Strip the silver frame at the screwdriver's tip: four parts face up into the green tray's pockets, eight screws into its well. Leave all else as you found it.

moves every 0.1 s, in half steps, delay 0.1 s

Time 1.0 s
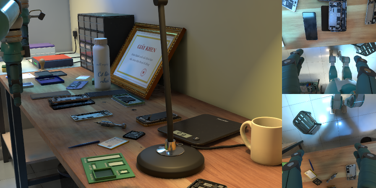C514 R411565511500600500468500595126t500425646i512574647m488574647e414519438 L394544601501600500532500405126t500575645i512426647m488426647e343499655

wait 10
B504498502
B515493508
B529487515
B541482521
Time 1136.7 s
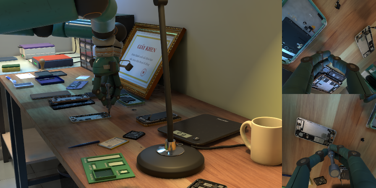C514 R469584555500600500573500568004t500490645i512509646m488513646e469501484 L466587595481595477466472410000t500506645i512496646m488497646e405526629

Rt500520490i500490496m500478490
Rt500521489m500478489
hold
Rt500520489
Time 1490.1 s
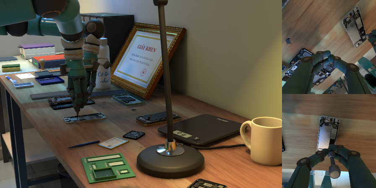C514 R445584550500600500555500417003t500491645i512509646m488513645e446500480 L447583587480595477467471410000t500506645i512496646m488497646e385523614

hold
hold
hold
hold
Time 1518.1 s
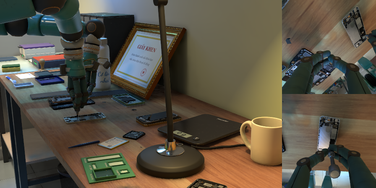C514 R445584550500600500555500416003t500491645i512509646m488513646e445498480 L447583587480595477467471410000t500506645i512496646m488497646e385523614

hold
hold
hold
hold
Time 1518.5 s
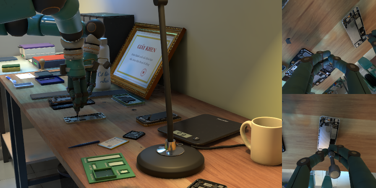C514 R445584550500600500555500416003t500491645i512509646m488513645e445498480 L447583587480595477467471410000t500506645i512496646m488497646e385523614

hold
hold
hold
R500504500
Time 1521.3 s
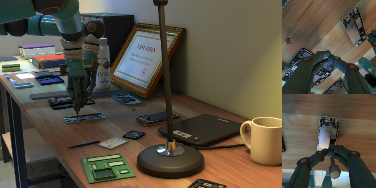C514 R445584550500600500555500416003t500491645i512509646m488513645e445498480 L447583587480595477467471410000t500506645i512496646m488497646e385523614

R500498498
hold
Rt500515493i500495498m500481492
R500502500t500514493m500482492
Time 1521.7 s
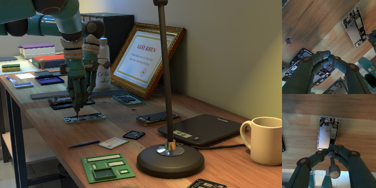C514 R445584550500600500555500416003t500491645i512509646m488513645e445498480 L447583587480595477467471410000t500506645i512496646m488497646e385523614

hold
R500504500i500495498
R500506500
Rt500516493i500494498
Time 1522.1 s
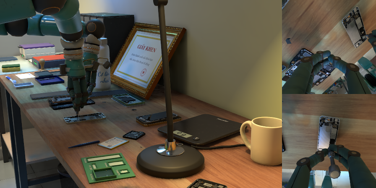C514 R445584550500600500555500416004t500490645i512509646m488513646e445498480 L447583587480595477467471410000t500506645i512496646m488497646e385523614

Rt500518491i500493497m500480491
Rt500520490i500491496m500478490
Rt500521489i500490496m500477489
hold
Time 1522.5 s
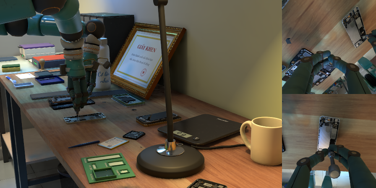C514 R445584550500600500555500416003t500491645i512509646m488513645e445498480 L447583587480595477467471410000t500506645i512496646m488497646e385523614

hold
hold
hold
hold
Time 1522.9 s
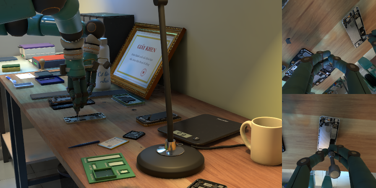C514 R445584550500600500555500416003t500491645i512509646m488513645e445498480 L447583587480595477467471410000t500506645i512496646m488497646e385523614

hold
hold
hold
hold
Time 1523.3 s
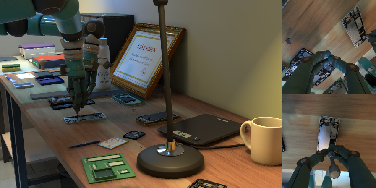C514 R445584550500600500555500416003t500491645i512509646m488513645e445498480 L447583587480595477467471410000t500506645i512496646m488497646e385523614

R500504500500494500500
R498504500500468500500
R496504501498440500500e500504502
R496504501498414500500
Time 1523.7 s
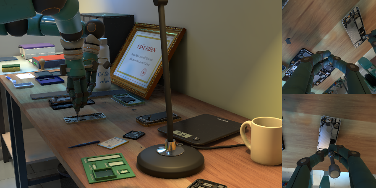C514 R445584550500600500567500426003t500491645i512509646m488513645e445499480 L447583587480595477467471410000t500506645i512496646m488497646e385523614

R496504501500398500500e501504496
R496504499500392500500
R495504497500390500500
R497504496498390500500e503512493
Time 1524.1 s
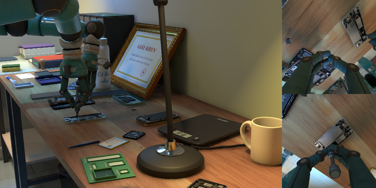C514 R444584550500600500598500480003t500491645i512509646m488513645e446500480 L447583587480595477467471410000t500506645i512496646m488497646e385523614

R497504496498390500500
R497504496500392500500e501506496
R499504494500392500500
R499504494498390500500
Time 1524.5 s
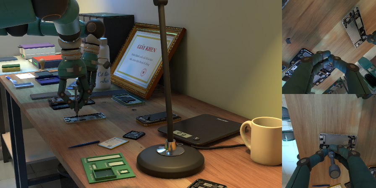C514 R443584549500600500577500564003t500491645i512509646m488513645e446502478 L447583587480595477467471410000t500506645i512496646m488497646e385523614

R499504494498390500500e502508498
R501504496498392500500
R501504496500400502500
R501504496500436502500
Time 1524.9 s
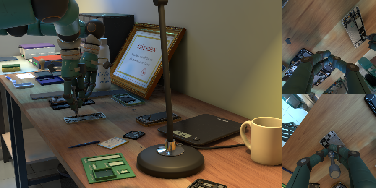C514 R443584548500600500508500600003t500491645i512509646m488513645e446503477 L447583587480595477467471410000t500506645i512496646m488497646e385523614

R502504498500474500500
Re499496506
hold
hold
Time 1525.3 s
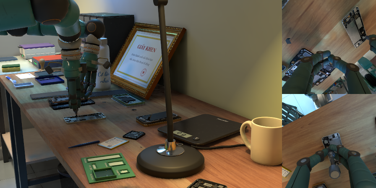C514 R443584548500600500488500599003t500491645i512509646m488513645e447503477 L447583587480595477467471410000t500506645i512496646m488497646e385523614

hold
hold
hold
hold
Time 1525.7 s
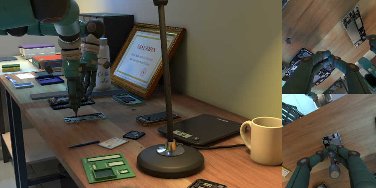C514 R443584548500600500488500599003t500491645i512509646m488513645e446503477 L447583587480595477467471410000t500506645i512496646m488497646e385523614

hold
hold
hold
hold
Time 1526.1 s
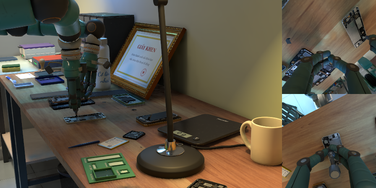C514 R443584548500600500488500599003t500491645i512509646m488513645e446503477 L447583587480595477467471410000t500506645i512496646m488497646e385523614

hold
hold
R500504498500474500500
R502504498500446500500
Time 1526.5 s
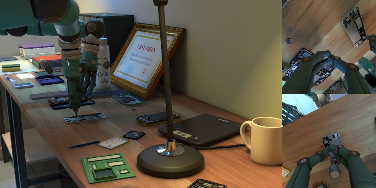C514 R443584548500600500486500599003t500491645i512509646m488513645e446503477 L447583587480595477467471410000t500506645i512496646m488497646e385523614

R504504497498424500500
R506504497498412500500e500504502
R504504497500406500500
R504504497500404500500
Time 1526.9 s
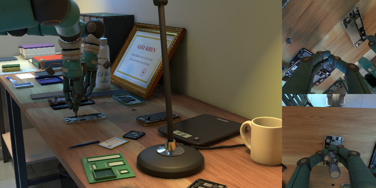C514 R444584548500600500434500575003t500491645i512509646m488513645e447504476 L447583587480595477467471410000t500506645i512496646m488497646e385523614

R506504499498404500500e500504502
R506504499498404500500
R504502501500404500500
R504502501500404500500
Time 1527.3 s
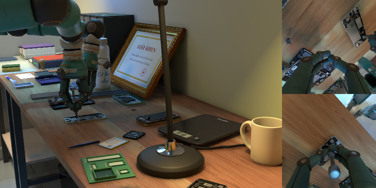C514 R445584548500600500403500523003t500491645i512509646m488513645e447505476 L447583587480595477467471410000t500506645i512496646m488497646e385523614

R505502503500404500500e500504502
R503502504500406500500
R501502504500406500500
R501502504500404500500e500504502
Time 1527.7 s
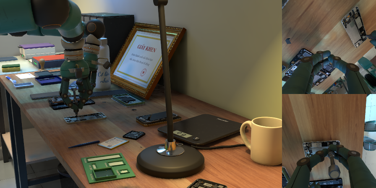C514 R446584548500600500415500447003t500491645i512509646m488513645e447507476 L447583587480595477467471410000t500506645i512496646m488497646e385523614

R501502504500404500500
R501502504500410498500
R500502502500444498500e499496506
R500502500500478500500
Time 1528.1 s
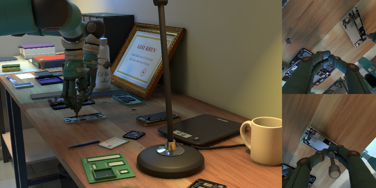C514 R446584549500600500465500406003t500491645i512509646m488513645e447507477 L447583587480595477467471410000t500506645i512496646m488497646e385523614

R500502500
Rt500515492i500494498m500482492
Rt500516491i500494497m500481491
Rt500519490i500492496m500479490
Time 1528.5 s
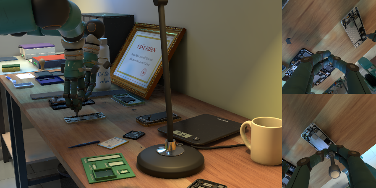C514 R446584549500600500469500405003t500491645i512509646m488513645e447507477 L447583587480595477467471410000t500506645i512496646m488497646e385523614

Rt500521488i500490495m500478489
Rt500519490i500492496m500479490
Rt500521489i500490496m500478489
hold
hold
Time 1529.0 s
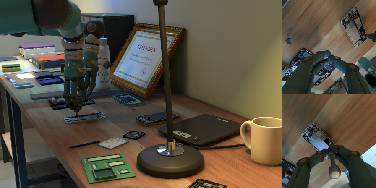C514 R446584549500600500469500405003t500491645i512509646m488513645e447507477 L447583587480595477467471410000t500506645i512496646m488497646e385523614

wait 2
R500496500
R500492500
Rt500518491i500492497m500479491
Rt500514493i500496498m500482492
hold
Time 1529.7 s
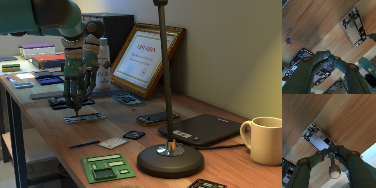C514 R446584549500600500469500405003t500491645i512509646m488513645e447506477 L447583587480595477467471410000t500506645i512496646m488497646e385523614

hold
Ri500495498
R500502500
R500504500
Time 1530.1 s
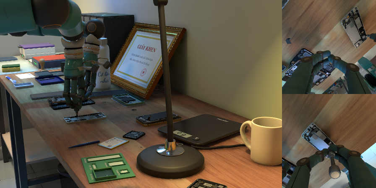C514 R446584549500600500469500405004t500491645i512509646m488513646e447506477 L447583587480595477467471410000t500506645i512496646m488497646e385523614

R500506500
hold
R500504500
hold
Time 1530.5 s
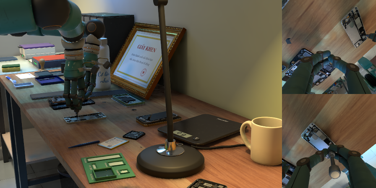C514 R446584549500600500469500405004t500491645i512509646m488513646e447507477 L447583587480595477467471410000t500506645i512496646m488497646e385523614

hold
hold
hold
Rt500516492i500494498m500481491
Rt500518491i500492497m500479490
Rt500520489i500490496m500478489
Rm500477489
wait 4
R500498500
R500492500
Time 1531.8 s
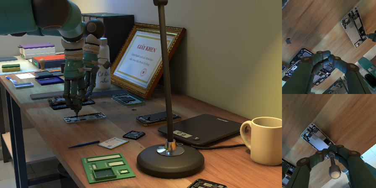C514 R446584549500600500469500405003t500491645i512509646m488513645e447507477 L447583587480595477467471410000t500506645i512496646m488497646e385523614

Rt500518491i500492497m500479490
Rt500514493i500496498m500482492
R502500502
R503500504
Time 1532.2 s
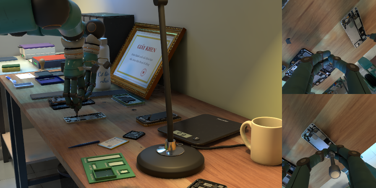C514 R446584549500600500469500405004t500490645i512509646m488513645e447506477 L447583587480595477467471410000t500506645i512496646m488497646e385523614

hold
R500502502
R500504500
R500506500
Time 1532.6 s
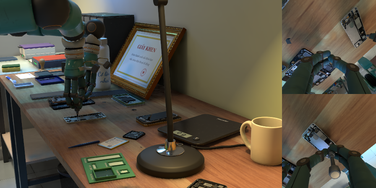C514 R446584549500600500469500405004t500490645i512509646m488513645e447507477 L447583587480595477467471410000t500506645i512496646m488497646e385523614

hold
R500504500t500515493i500494499
Rt500518491i500493497m500480490
Rt500520490i500491497m500478490
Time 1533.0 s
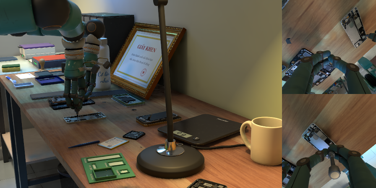C514 R446584550500600500469500405004t500491645i512509646m488513645e447507477 L447583587480595477467471410000t500506645i512496646m488497646e385523614

Rt500521489i500490496m500477489
hold
hold
hold
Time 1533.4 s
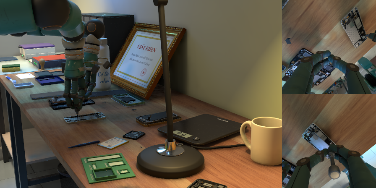C514 R446584550500600500469500405003t500491645i512509646m488513645e447507477 L447583587480595477467471410000t500506645i512496646m488497646e385523614

hold
hold
hold
hold
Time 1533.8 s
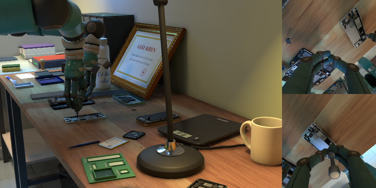C514 R446584550500600500469500405003t500491645i512509646m488513645e447507477 L447583587480595477467471410000t500506645i512496646m488497646e385523614

hold
hold
hold
hold
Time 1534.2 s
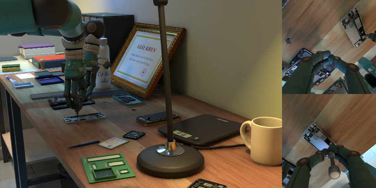C514 R446584550500600500469500405003t500491645i512509646m488513645e447507477 L447583587480595477467471410000t500506645i512496646m488497646e385523614

hold
R500502498
R500500498
R502498500
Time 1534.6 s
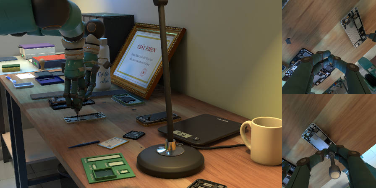C514 R446584549500600500469500405003t500491645i512509646m488513645e447507477 L447583587480595477467471410000t500506645i512496646m488497646e385523614

R500496500t500518491i500492497m500479490
R500492500t500514493i500496498m500482492
R500488500
R500486500500508500500
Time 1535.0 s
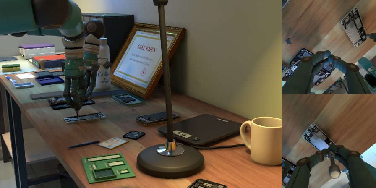C514 R446583549500600500469500405004t500490645i512509646m488513645e447506477 L447583587480595477467471410000t500506645i512496646m488497646e385523614

R500490500500542500500
R500496498500580500500
R499500496500600500500e499492496
R499500496500604500500t500517492i500493498m500481491
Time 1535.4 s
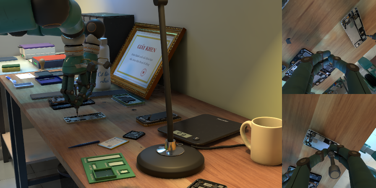C514 R446582549500600500427500431004t500490645i512509646m488513645e447505476 L447583587480595477467471410000t500506645i512496646m488497646e385523614

R498498498500604500500t500519490i500492497m500479490
R497500496500602500500t500521489i500490496m500477489e500494498
R497500496500602500500
R498500498500604500500e498490502
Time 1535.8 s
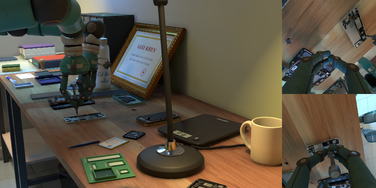C514 R446582548500600500400500491003t500491645i512509646m488513645e447504476 L447583587480595477467471410000t500506645i512496646m488497646e385523614

R496498501500604500500
R496500501500604500500
R496502499500604500500e498490502
R496500501502604500500
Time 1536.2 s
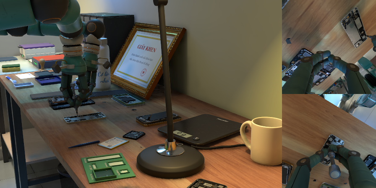C514 R445582548500600499428500570003t500491645i512509646m488513645e446502477 L447583587480595477467471410000t500506645i512496646m488497646e385523614

R496498503502604500500
R496500503500604500500
R498500502500604500500e497490509
R498500502500596500500
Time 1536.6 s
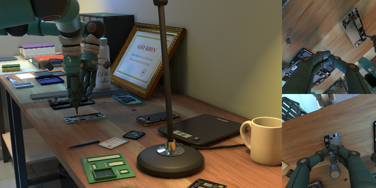C514 R444582548500600500497500600003t500491645i512509646m488513645e446501477 L447583587480595477467471410000t500506645i512496646m488497646e385523614

R498498502500560500500
R498502500500524500500
Rt500518491i500492497m500479490
Rt500514493i500496498m500482492
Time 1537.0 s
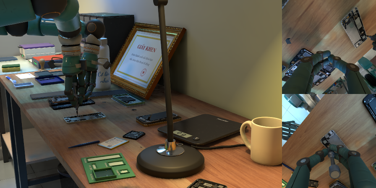C514 R444581549500600500524500597003t500491645i512509646m488513645e446500478 L447583587480595477467471410000t500506645i512496646m488497646e385523614

hold
hold
Ri500495498
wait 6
R500500502500542500500
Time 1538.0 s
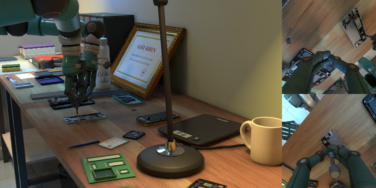C514 R444581549500600500524500597004t500490645i512509646m488513645e446500478 L447583587480595477467471410000t500506645i512496646m488497646e385523614

R501500504500586500500e497490509
R501500504502604500500t500515493i500494498
R501498504502604500500t500518491i500492497m500480490
R503500504500604500500t500520489i500491496m500478489e497488507
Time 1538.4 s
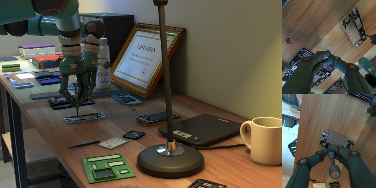C514 R444581549500600500574500567004t500490645i512509646m488513645e446499479 L447583587480595477467471410000t500506645i512496646m488497646e385523614

R503500504500604500500t500521489i500490496
R503498504502604500500
R503498504502606500500
R504500501500606500500e497488507
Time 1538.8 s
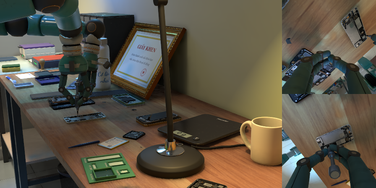C514 R444581550500600500600500497003t500491645i512509646m488513645e445497480 L447583587480595477467471410000t500506645i512496646m488497646e385523614

R504500501500604500500
R504498501502604500500
R502500500502598500500e496490503
R502506498500562500500
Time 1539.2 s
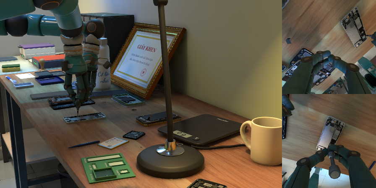C514 R445581550500600500563500422003t500491645i512509646m488513645e444495481 L447583587480595477467471410000t500506645i512496646m488497646e385523614

R498512500500522500500
R498512500t500518491i500492497m500479490
R500510500500500500500t500514493i500496498m500482492
R500508500
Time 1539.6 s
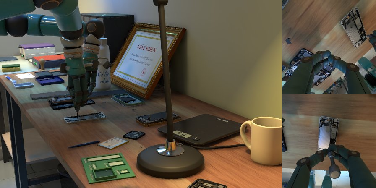C514 R445584550500600500555500416003t500490645i512509646m488513645e444495482 L447583587480595477467471410000t500506645i512496646m488497646e385523614

R500506500
Ri500495498
R502502500
R500502500
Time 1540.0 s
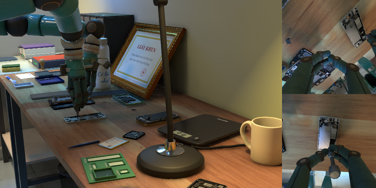C514 R445584550500600500555500416004t500490645i512509646m488513645e445496482 L447583587480595477467471410000t500506645i512496646m488497646e385523614

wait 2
Rt500516492i500493497m500481491
Rt500519490i500491496m500479490
Rt500521489i500490496m500477489
Rt500518491i500492497m500479490
